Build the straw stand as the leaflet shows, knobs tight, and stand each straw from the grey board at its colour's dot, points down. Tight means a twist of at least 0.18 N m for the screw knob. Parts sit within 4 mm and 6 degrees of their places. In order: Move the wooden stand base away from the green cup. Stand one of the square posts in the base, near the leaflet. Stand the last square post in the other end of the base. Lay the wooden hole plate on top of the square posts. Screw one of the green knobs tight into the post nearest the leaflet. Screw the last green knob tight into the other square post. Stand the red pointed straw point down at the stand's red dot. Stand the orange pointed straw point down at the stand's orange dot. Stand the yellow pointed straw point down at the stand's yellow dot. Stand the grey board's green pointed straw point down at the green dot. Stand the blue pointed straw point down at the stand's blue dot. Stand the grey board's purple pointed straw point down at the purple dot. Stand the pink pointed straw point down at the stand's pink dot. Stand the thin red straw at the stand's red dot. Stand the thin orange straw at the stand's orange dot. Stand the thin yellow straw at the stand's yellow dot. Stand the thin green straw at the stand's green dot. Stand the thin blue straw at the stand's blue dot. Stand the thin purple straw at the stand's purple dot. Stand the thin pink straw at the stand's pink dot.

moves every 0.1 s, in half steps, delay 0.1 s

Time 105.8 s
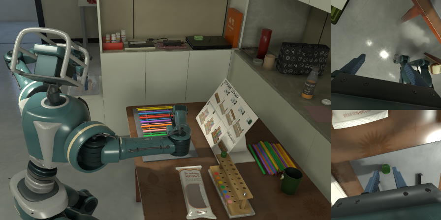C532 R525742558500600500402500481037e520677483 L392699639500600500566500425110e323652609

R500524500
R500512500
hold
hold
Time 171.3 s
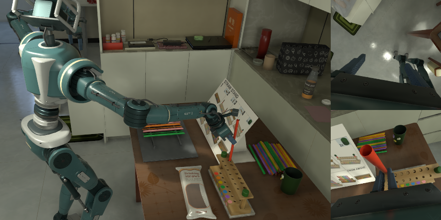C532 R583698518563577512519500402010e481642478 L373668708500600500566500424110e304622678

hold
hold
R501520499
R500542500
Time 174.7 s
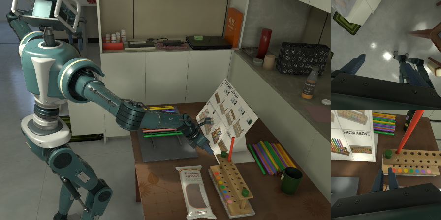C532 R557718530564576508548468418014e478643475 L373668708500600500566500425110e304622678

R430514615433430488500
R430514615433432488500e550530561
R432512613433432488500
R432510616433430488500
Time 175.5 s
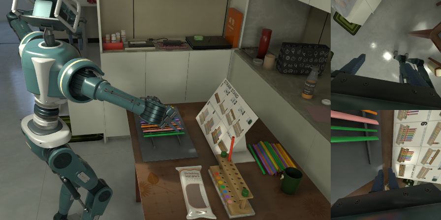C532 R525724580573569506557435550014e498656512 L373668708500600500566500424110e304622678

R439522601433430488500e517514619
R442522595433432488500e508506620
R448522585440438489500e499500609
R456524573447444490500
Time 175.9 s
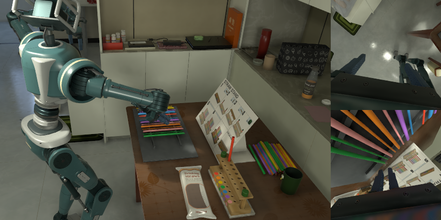C532 R514728599575565510519465592014e500658532 L373668708500600500566500425110e304622678

R466528556457456494500
R474530541469468496500
R486528522486482498500
R493524507494494500500
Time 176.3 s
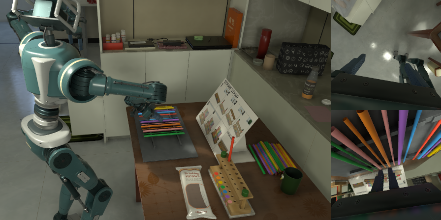C532 R506734612575565514484498599014e498659549 L373668708500600500566500424110e304622678

R499514501
R500506500
hold
hold
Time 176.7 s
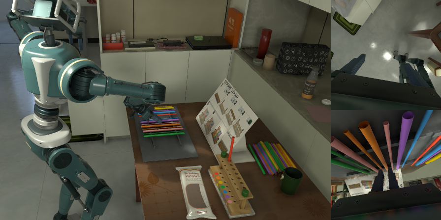C532 R505737613575565514481500598014e497661551 L373668708500600500566500424110e304622678

hold
R500510500
R501522499503500500500
R501526499
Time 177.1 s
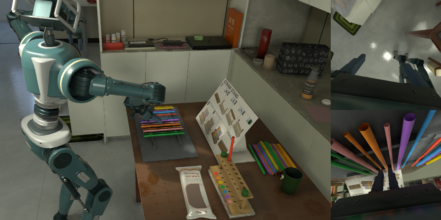C532 R505739613575565514481500598014e497661551 L373668708500600500566500425110e304622678

R500524500
R500520500
R499518499
R499512499
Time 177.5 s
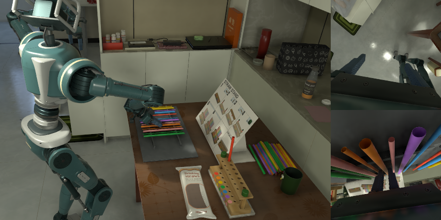C532 R505744613575565515481499598014e496664551 L373668708500600500566500425110e304622678

R500504500
hold
hold
R500500500500500500494
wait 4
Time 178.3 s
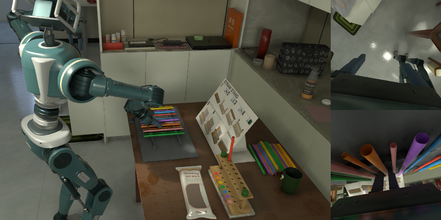C532 R505745613575565515481499598013e495665551 L373668708500600500566500424110e304622678

hold
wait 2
R500478500
R503456497503504500500
R512438484517518502500
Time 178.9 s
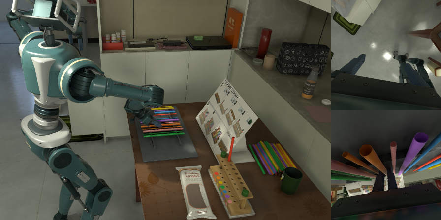C532 R505743613575565515481499598010e496664551 L373668708500600500566500425110e304622678

R522426466534534506500e521466446
R531414450550552510500
R540406437562564512500
R547406426569570513500
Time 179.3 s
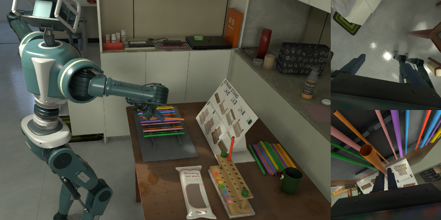C532 R509727606575565512506475597010e500658539 L373668708500600500566500424110e304623678

R552414418570572512500
R560426406569572510500
R565440397567570512500
R569456390563564511500e459466375
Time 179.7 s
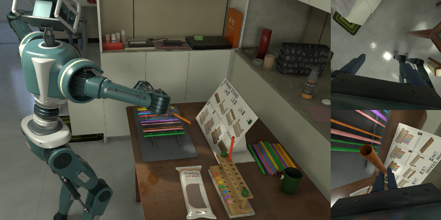C532 R521708588573568507554436556010e499652513 L373668708500600500566500424110e304623678

R570470385557560511500
R570476385556558509500
R573478385556558509500
R571478387556556509500
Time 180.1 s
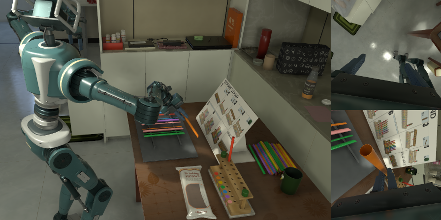C532 R538700561569572505572432485010e485644482 L373668708500600500566500425110e304622678

R570478385556556509500
R570478385554556511500
R571476387554556511500
R571476390554556508500
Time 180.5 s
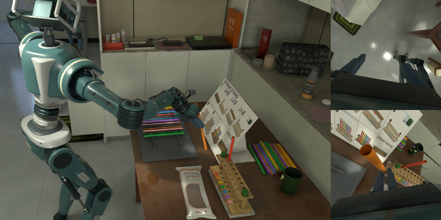C532 R552696539566575507561453437010e475640473 L373668708500600500566500425110e304622678

R570478391551554508500
R574486405546548509500
R575492428537538506500
R573504460524524503500
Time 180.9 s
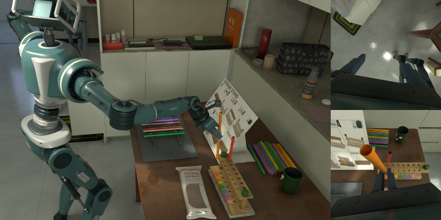C532 R568691516563577511531488406010e471638469 L373668708500600500566500424110e304622678

R563512489511512502500
R546514503
R529510507
R513504503
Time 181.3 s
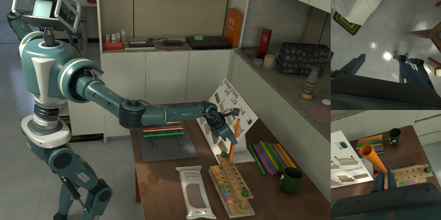C532 R583693511563577513519501402010e479641476 L373668708500600500566500424110e304622678

R503502503
hold
hold
hold
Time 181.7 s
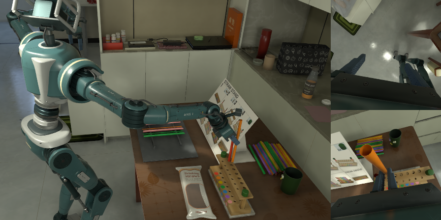C532 R584693511563577512519500402010e479641476 L373668708500600500566500424110e304622678

hold
R499504499
R499508499
R500512497
R501512499
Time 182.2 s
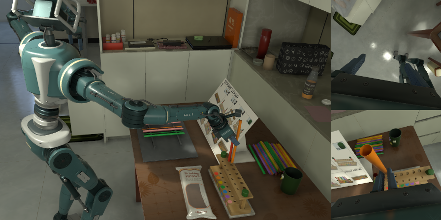C532 R584695511563577512519500402010e479641476 L373668708500600500566500424110e304622678

R501512501
R501512501
R503510500
R503510500
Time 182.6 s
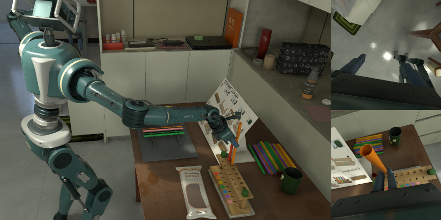C532 R584697511563577512519500402010e480642477 L373668708500600500566500424110e304622678

R503510500
R501510501
R501506501
hold
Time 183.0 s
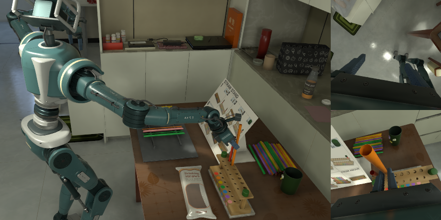C532 R584699511563577512519500402010e480642478 L373668708500600500566500425110e304622678

hold
R500522500
R500542500
R500554500
R500558500
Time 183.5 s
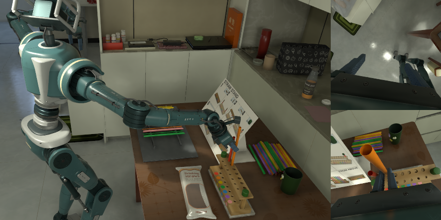C532 R584704511563577512519500402010e481643478 L373668708500600500566500424110e304622678

R499556501
R497550500
R499538499
R500526500e509500508
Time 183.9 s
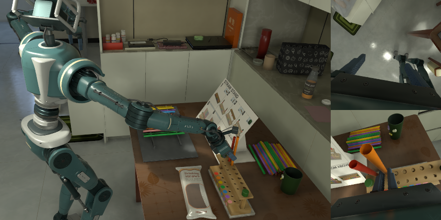C532 R584716511563577512519500402010e483645481 L373668708500600500566500424110e304622678

R500514500
hold
hold
hold
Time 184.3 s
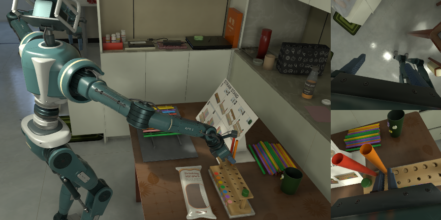C532 R584719511563577512519500402010e484646482 L373668708500600500566500424110e304622678

hold
hold
R499502499
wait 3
R500502500500500500504
hold
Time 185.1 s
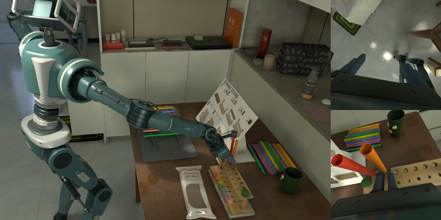C532 R584719511563576512519500402013e484646482 L373668708500600500566500425110e304622678

hold
hold
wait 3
R479496497
R457494497499498499500
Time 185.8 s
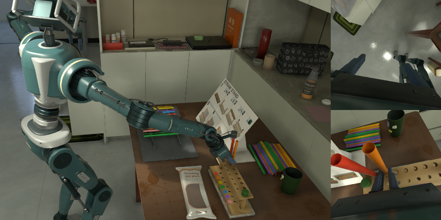C532 R584719511563576512519500402014e484646482 L373668708500600500566500425110e304622678

R435492509491492498500
R424494534483482498500
R428500569470470495500
R436506601458458493500
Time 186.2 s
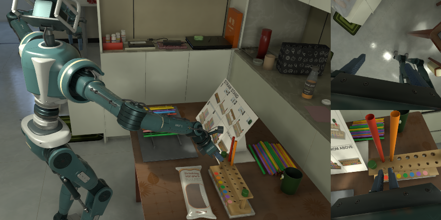C532 R567718518564576511532486406014e477642474 L373668708500600500566500424110e304622678

R443508618454454491500
R443510618453454493500
R444510617454452494500
R445508619456452493500
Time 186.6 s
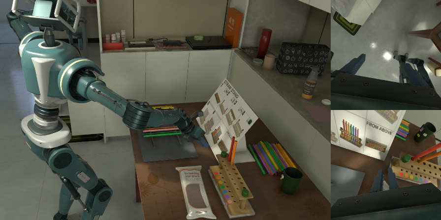C532 R554720544566575507559455433014e483646481 L373668708500600500566500425110e304622678

R443508618454452491500e548524567
R444510617454454491500e550522579
R445508619454454491500e549524592
R442510620453454493500e544526601
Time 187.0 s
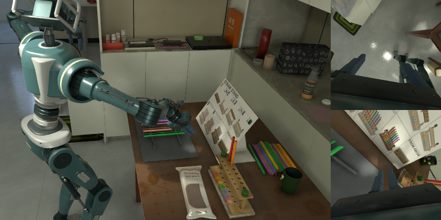C532 R543722566568573506571436471014e491650492 L373668708500600500566500425110e304622678

R443508618453452493500e538522611
R443508618453452493500e529520617
R443508618454454491500e520518625
R443510618456454493500e510510627
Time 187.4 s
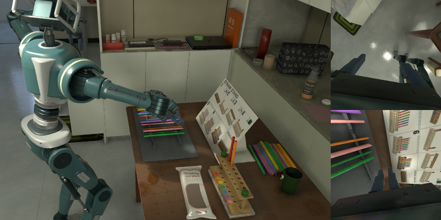C532 R528724595572570505566430528014e500656524 L373668708500600500566500425110e304622678

R443510618453452493500e499504630
R443512618451450492500e486506630
R443514618450448490500e474504629
R442516620447446490500e461502628
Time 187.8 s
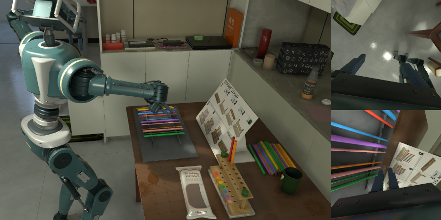C532 R516726621574567508541446573014e497657553 L373668708500600501566500424110e304622678

R442518617446444492500e450500622
R443520615446444492500
R449518605449446492500
R454520590456452493500
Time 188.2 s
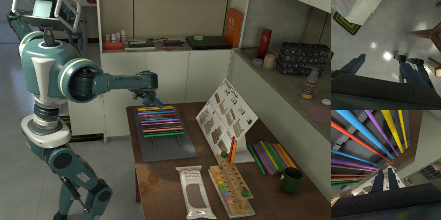C532 R505730643575565511507475597014e488657572 L373668708500600500566500425110e304622678

R464524570466462494500
R475530550476474497500
R486528525487486499500
R495522509496494499500
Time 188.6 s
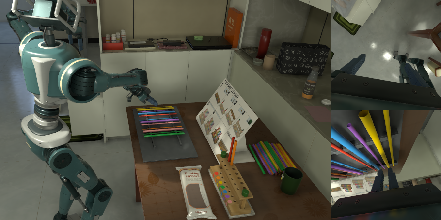C532 R498735657575565514482499598014e476661586 L373668708500600500566500424110e304622678

R499514501
R500506500
hold
hold
hold
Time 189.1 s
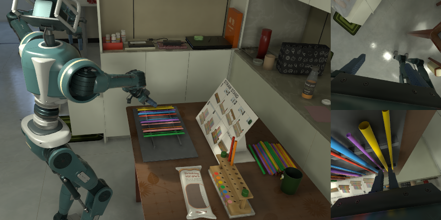C532 R497738657575565515481500598014e474663587 L373668708500600500566500424110e304622678

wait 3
R501498499
hold
R501500501
hold
R500502500
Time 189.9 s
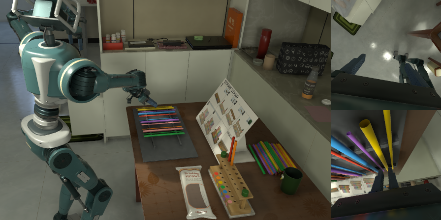C532 R498737657575564515481500598014e474663587 L373668708500600500566500424110e304622678

R499514499
R499528499501500501500
R497532500
R500526500
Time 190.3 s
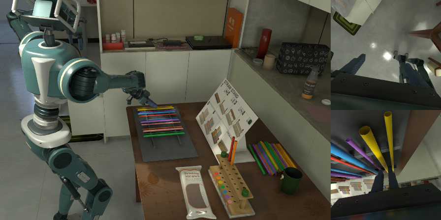C532 R498740657575565515481499598014e473665587 L373668708500600500566500425110e304622678

R500516500
hold
R500500500
hold
R500500500500500500494
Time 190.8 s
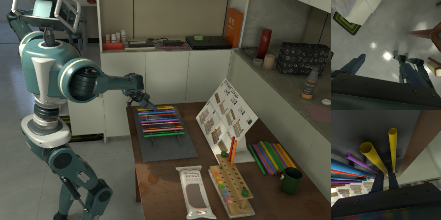C532 R498744657575565515481499598014e471668587 L373668708500600500566500424110e304622678

hold
hold
hold
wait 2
R500480500
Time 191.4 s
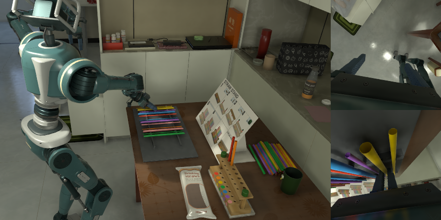C532 R498744657575565515481499598010e471668587 L373668708500600500566500424110e304622678

R502458494503504500500e522466496
R511442478516516503500e540454485
R520432456529532507500e557454460
R533420433546548509500
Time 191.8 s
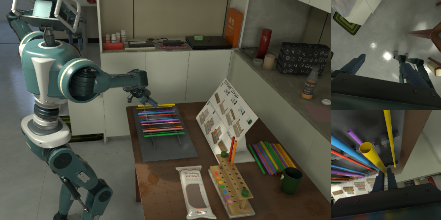C532 R499734654575565514489491599010e476661586 L373668708500600500566500424110e304622678

R542414414557560511500
R547414405563564511500
R548418401563564511500
R552428394560564511500e553474381
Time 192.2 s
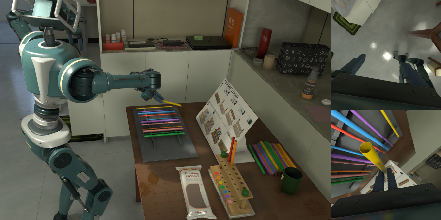C532 R509714633574567509537448577010e495652561 L373668708500600500566500424110e304622678

R553442386554560511500
R554458382550552510500
R557470379546548509500
R559478376542546507500
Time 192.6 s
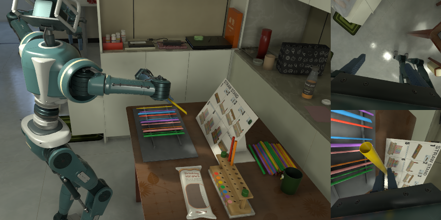C532 R520704611571570507563432537010e501649540 L373668708500600500566500424110e304622678

R558482378540542506500e486490365
R558484378540542506500e475482365
R558484378539542508500
R558486378539540508500
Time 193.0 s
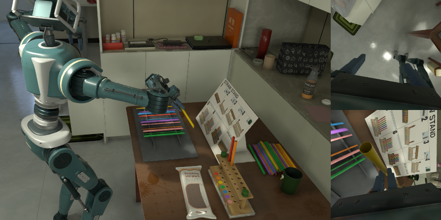C532 R533701584569572506572431492010e499647510 L373668708500600500566500424110e304623678

R558486378539540508500
R557484379537540506500
R558484378540540506500
R555486381540540506500
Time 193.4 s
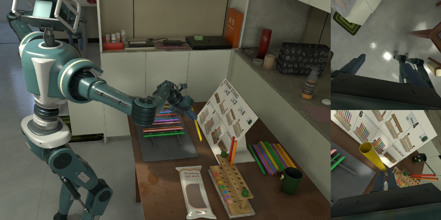C532 R546697557567574507567444451010e487644485 L373668708500600500566500424110e304623678

R557484379539542508500
R557484379539540508500
R557484379537540506500
R557484379537540506500
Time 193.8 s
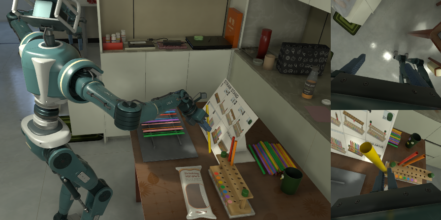C532 R559694531565576509549468419010e474640471 L373668708500600500566500425110e304623678

R557486385537538506500
R561490399534534506500
R566498422527528505500
R567506458517518502500
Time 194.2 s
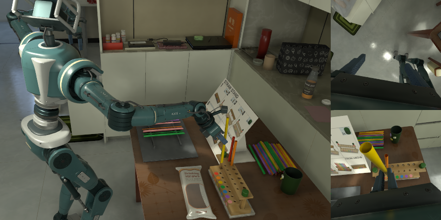C532 R574691505563577512523497403010e471639469 L373668708500600500566500424110e304623678

R560512487507508501500
R544512502
R527510505
R513506503
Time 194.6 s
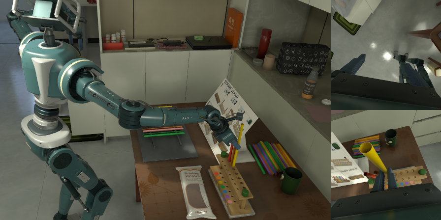C532 R584693504563577513520500402010e477641474 L373668708500600500566500424110e304623678

hold
hold
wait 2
R500502500
R499506499
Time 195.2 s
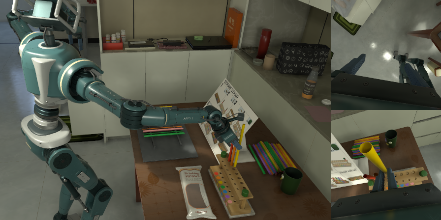C532 R585694504563576513520500402010e478641475 L373668708500600500566500424110e304622678

R499508499
R500508500
R503510500
R503510500
